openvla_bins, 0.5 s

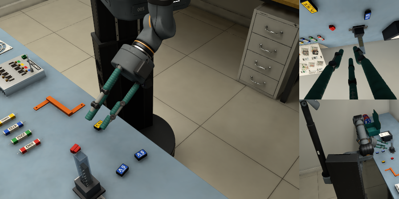R -137 47 768, -56 82 -12, 82 56 7, 40. Base. Camera 705, 0 -73 -68

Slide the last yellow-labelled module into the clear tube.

116 124 181 186 157 88 79 128 128 128
